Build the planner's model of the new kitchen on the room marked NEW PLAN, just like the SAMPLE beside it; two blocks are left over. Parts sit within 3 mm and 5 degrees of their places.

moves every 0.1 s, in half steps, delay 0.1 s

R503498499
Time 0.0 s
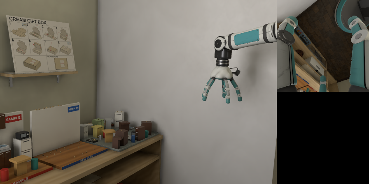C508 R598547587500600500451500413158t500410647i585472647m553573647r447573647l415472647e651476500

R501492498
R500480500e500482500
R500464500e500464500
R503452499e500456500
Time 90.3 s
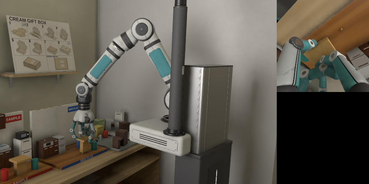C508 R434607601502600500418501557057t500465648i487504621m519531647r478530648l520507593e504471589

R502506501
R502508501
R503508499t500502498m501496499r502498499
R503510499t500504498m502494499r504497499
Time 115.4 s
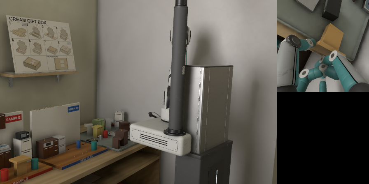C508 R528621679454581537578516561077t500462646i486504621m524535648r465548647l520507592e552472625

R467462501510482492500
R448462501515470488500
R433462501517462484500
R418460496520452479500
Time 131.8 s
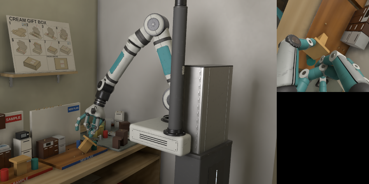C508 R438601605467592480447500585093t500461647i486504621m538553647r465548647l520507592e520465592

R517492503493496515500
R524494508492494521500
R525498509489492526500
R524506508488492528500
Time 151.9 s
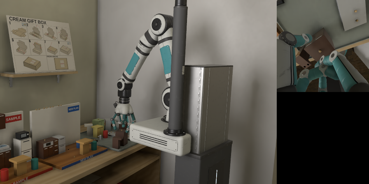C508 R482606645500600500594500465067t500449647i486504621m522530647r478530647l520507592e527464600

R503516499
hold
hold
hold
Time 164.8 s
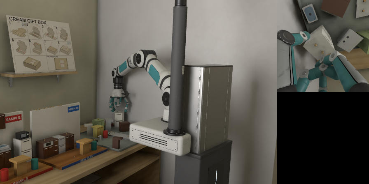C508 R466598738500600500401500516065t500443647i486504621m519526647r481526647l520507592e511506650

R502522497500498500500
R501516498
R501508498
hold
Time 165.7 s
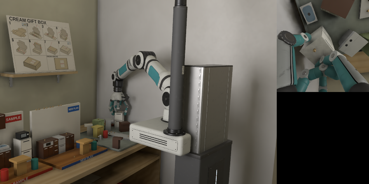C508 R466602737500600500401500515053t500451647i486504621m516522648r484522648l520507592e511507651

Rt500508499m495493498r505493498
Rt500512497m494491497r507490496
Rt500516496m494491497r507489495
Rt500519494m494490496r507488494
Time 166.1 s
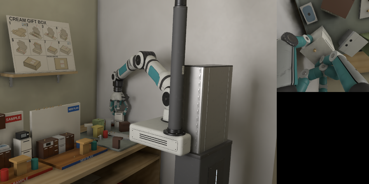C508 R466602737500600500401500515047t500452647i486504621m513519648r487519648l520507592e511507651

Rt500521493m494488495r507486493
Rt500523493m494486493r506486493
hold
hold
R501484498
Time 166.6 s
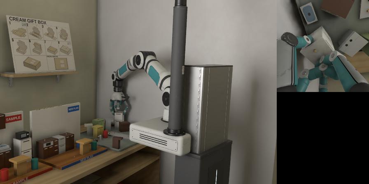C508 R466602737500600500401500515046t500453647i486504621m513520648r487519648l520507592e511507651

R502466497
R502452489502498501500
R503446480502494501500
R502438471500490500500
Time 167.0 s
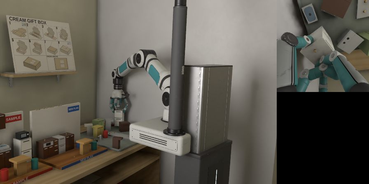C508 R467597737500600500401500515046t500453647i486504621m513520648r487520648l520507592e511504649

R500434458499486502500
R494436437501482503500
R490442418502478501500
R481456399502472501500
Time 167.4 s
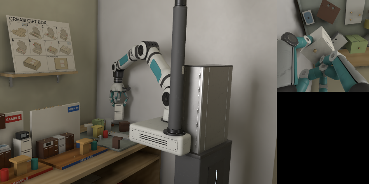C508 R465583725498600501400498503046t500453647i486504621m513520648r487520648l520507592e515488637

R473470384501468503500
R468482377501466503500
R465490375502464501500
R464494376502460501500
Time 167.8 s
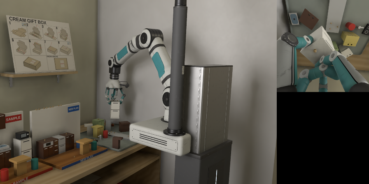C508 R459577700496600502402497478046t500453647i486504621m513520648r487520648l520507592e517475620

R464496376502460501500
R463498378502460501500
R459502380502460504500
R453510382502462504500
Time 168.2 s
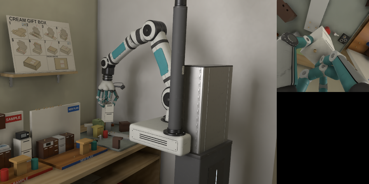C508 R451577677495600503412497453046t500453647i486504621m513520648r487520648l520507592e519470610

R449516386503464502500
R443524394502466501500
R444530404502470501500
R449530419502476501500
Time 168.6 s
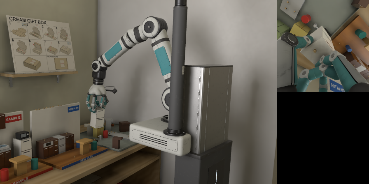C508 R438582649493600504430497429046t500453647i486504621m513520648r487520648l520507592e516468600

R455526432501480503500
R461522445501484503500
R467522454502488501500
R474520465502490501500
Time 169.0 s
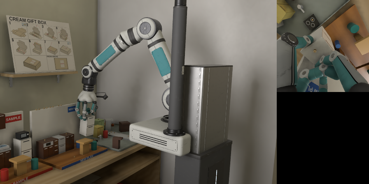C508 R429588636492600504440498420046t500453647i486504621m513520648r487520648l520507592e511469598

R483522475
R492524486499496502500
R499522494
R503512499
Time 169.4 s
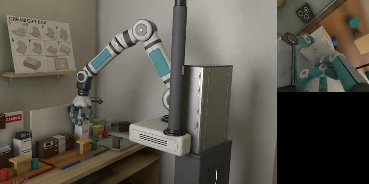C508 R424595630491600504445498417046t500453647i486504621m513520648r487520648l520507592e506472598

hold
hold
hold
hold
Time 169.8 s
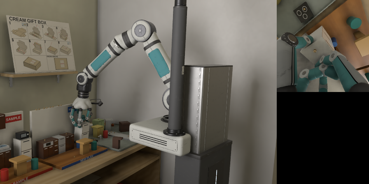C508 R424596630491599504445498417046t500453647i486504621m513520648r487520648l520507592e506472598

R503496502
hold
R503496502
hold
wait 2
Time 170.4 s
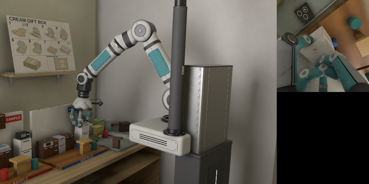C508 R424596631491599504445498417046t500453647i486504621m513520648r487520648l520507592e506472598

R503502499502498501500
R504506500
R504506500
R503504499
R503506499
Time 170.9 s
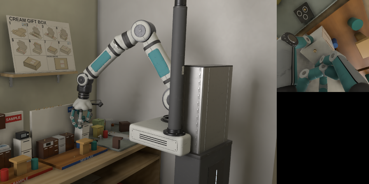C508 R424597631490599504445498416046t500453647i486504621m513520648r487520648l520507592e505472598

R503506499
R503506502
R503506502
R503502499
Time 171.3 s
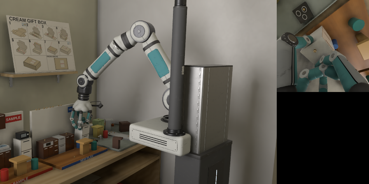C508 R424599631490599504445498416046t500453647i486504621m513520648r487520648l520507592e504473598

hold
hold
hold
Rt500486500m505506500r496506499
Rt500479498m504506499
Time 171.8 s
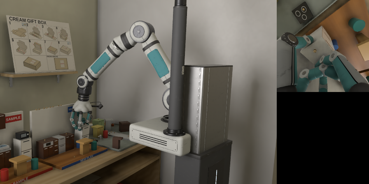C508 R424600631490599504445498416048t500452647i486504621m513520648r487520648l520507592e504473598

Rt500478498
R504500500t500490499m504506500r495507500
Rt500505501m503503500r497503500
Rt500511502m502501500
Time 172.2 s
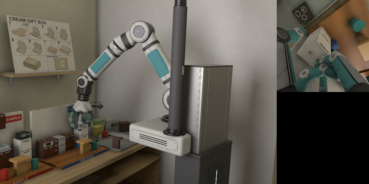C508 R424600631490599505445498416070t500433645i486504621m517526647r483526647l520507592e504473598

R502498501t500510501
Rr499499500
Rm501500499
hold
hold
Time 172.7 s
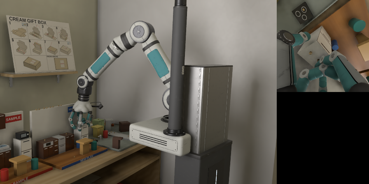C508 R424600631490599504445498416065t500444647i486504621m519526647r481526647l520507592e504473599

R503482499
R504466500500502500500
R515462509500508500500
R527466521500514500500
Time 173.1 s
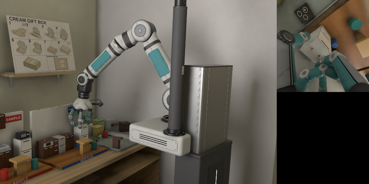C508 R425595631490599505443499418065t500444647i486504621m519527646r481526647l520507592e507471598

R542472535497522501500
R552478549496532500500
R563486565496546500500
R569492578496556500500
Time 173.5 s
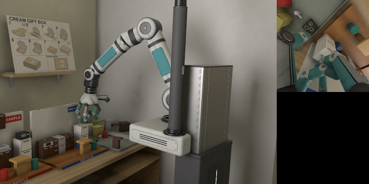C508 R434590640491600504429497430065t500444647i486504621m519527646r481526647l520507592e512469598

R572494585494564499500
R571496586494570499500
R567500586496572500500
R562502586496572500500
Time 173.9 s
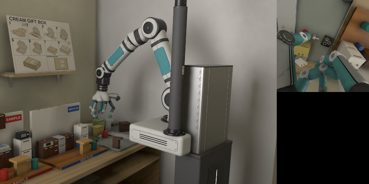C508 R449590658494600503404495473065t500444647i486504621m519527646r481526647l520507592e518468603

R559502586495572497500
R557506587495572497500
R553510589497572498500
R552512591497572498500
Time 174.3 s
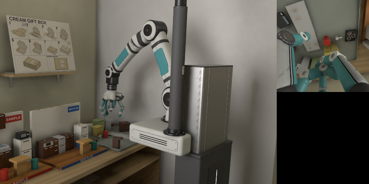C508 R461591677496600502404496527065t500444647i486504621m519527646r481526647l520507592e519470611

R550514594498572496500
R547516595499568497500
R543516590499560497500
R539514581499550497500
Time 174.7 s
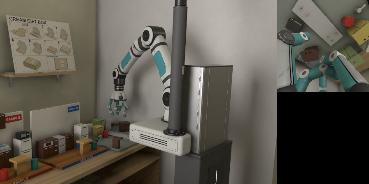C508 R473595700499600500434499576065t500444647i486504621m519527646r481526647l520507592e519478626

R532512569501538498500
R526512556501530498500
R520516540501522498500
R515520528500516500500
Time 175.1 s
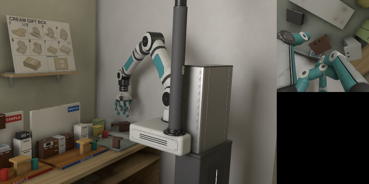C508 R479599713501600500455501589065t500444647i486504621m519527646r481526647l520507592e519484635

R508524514502508501500
R503526502
R502516497
R501504498500500500500
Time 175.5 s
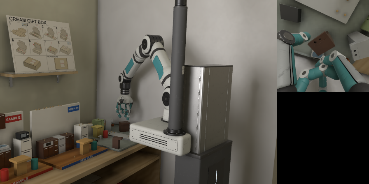C508 R480603715501600500458500591065t500444647i486504621m519527646r481526647l520507592e518486637

hold
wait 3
R499498497
hold
hold
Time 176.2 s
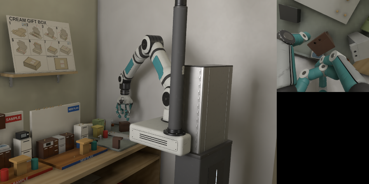C508 R479604714501600500458500591065t500444647i486504621m519527646r481526647l520507592e518486637

hold
Rt500507500m502503500r498503500
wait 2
Rt500502500
hold
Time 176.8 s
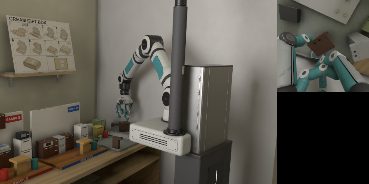C508 R479604715501600500458500591065t500451647i486504621m521529646r479529647l520507592e518486637

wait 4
R501512498
R501524498
R501530498
R501526498
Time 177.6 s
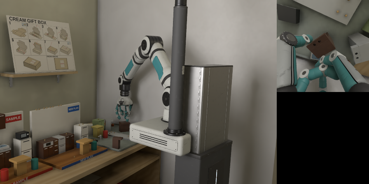C508 R479607714501600500458500591065t500451647i486504621m521529646r479529647l520507592e518487638

R501522498
R501514498
R503506499
hold
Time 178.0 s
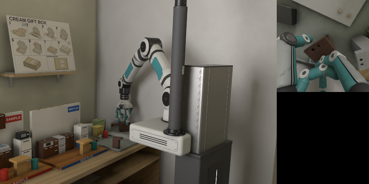C508 R479612714501600500458500591065t500451647i486504621m521529646r479529647l520507592e517490640

hold
hold
Rt500512500m496494501r505493500
hold
Rm495494501r505493500
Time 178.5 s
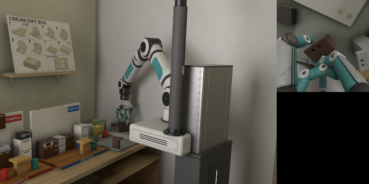C508 R480612714501600500458500591058t500457647i486504621m520527647r480527647l520507592e517490640

Rt500505500m495494500r504495500
Rt500508498m494492498r506492498
Rt500511497m493490497r506491498
Rt500514496m493488496r507490497
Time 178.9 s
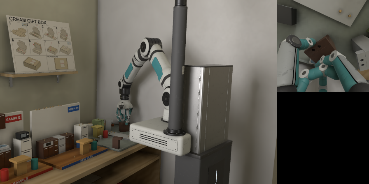C508 R480612714501600500458500591047t500461647i486504621m515523648r484523648l520507592e517490640

Rt500517494m493487494r507488495
Rt500519492m494486493r507487493
Rt500521491m495487494r506487494
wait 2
R501484498
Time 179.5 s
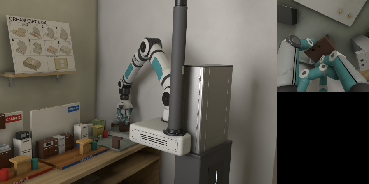C508 R480612714501600500458500591045t500462647i486504621m515522648r486523648l520507592e517490640

R499470497t500503500m499496497r500495497
R499462494t500504500m499494497r499494497
R497464486t500506499m499493496r498492496
R492474467t500510498m498490496r499490496
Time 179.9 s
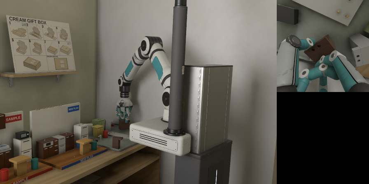C508 R479607714501600500458500591047t500460648i486504621m515522647r485522647l520507592e517487638

R489486446t500514495m498489495r501490495
R486490428t500518493m498488496r503489496
R483490414
R478492399t500506498m500499501r503500501
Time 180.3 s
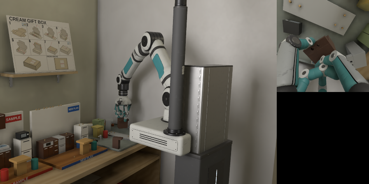C508 R477604703501600500458500591045t500459648i486504621m514520646r484520646l520507592e518481631

R475496388501500503500t500509497m500498501r504499501
R476498386t500512496m499496500r505497500
R478502392t500514495m498493498r505493498
R479504405t500515495m496489496r504488496
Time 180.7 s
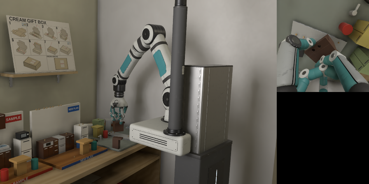C508 R471603680500600501458499591047t500461647i486504621m516523649r486524649l520507592e518473618

R481506420500500500500t500516494m496488494r502485494
R486506435
R490506444
R492508453t500502500m498496498r500496497
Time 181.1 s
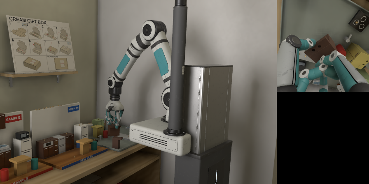C508 R466605661500600502458498591046t500462647i486504621m515523648r486523648l520507592e518470609

R493510462t500504500m498494497r499494497
R497514475t500506499m497492496r498493496
R501518484t500510498m496490496r499491496
R503512492t500515495m497489496r500490496
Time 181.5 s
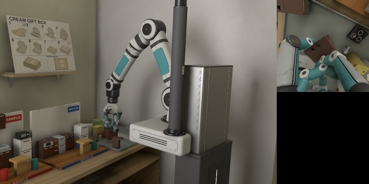C508 R465607654500600502458498591046t500459648i486504621m514521647r484521647l520507592e517469607

Rt500518493m497488496r502490497
hold
hold
Rt500507498m502498500r504499500
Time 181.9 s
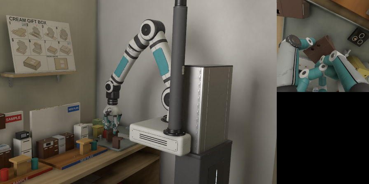C508 R465609653500600501458499591045t500460648i486504621m514521647r483521647l520507592e516470608

Rt500509497m502496499r506498500
R503498502t500512496m502495498r507496499
Rt500515495m501492497r506492497
Rt500516495m498489495r503488495
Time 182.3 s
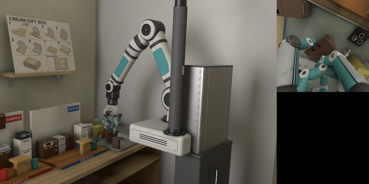C508 R465609653500600501458499591047t500461647i486504621m517523648r488524648l520507592e516470608

R502498501t500518494m494487494r500485494
hold
hold
R504504500501506498500t500504499m496496499r497495498
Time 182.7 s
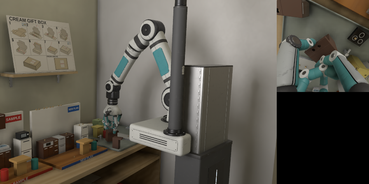C508 R465609653500600501458499591045t500461647i486504621m516522647r487523648l520507592e516470608

R504510500502512497500t500506499m495494499r497492497
R504510500502510497500t500508498m495492498r497491496
R504508500501506498500t500512496m496490496r499489495
R503504499t500516494m498488495r502489495
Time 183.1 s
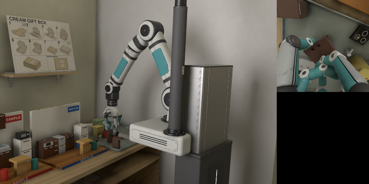C508 R465611654502600502464499593046t500459648i486504621m513522648r483521647l520507592e515471609

R503502499t500519492m502488495r506490496
hold
hold
Rt500505499m502497499r504498500
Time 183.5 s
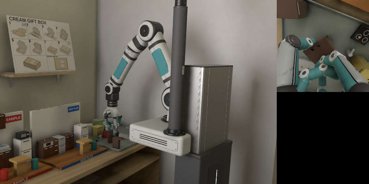C508 R465612654502600502465498594045t500460647i486504621m513522647r484521647l520507592e514471609

Rt500507500m502495499r504496500
Rt500495500m506503499r498503500
Rt500488499m506504499r494504499
Rt500488497m505505499r493503499
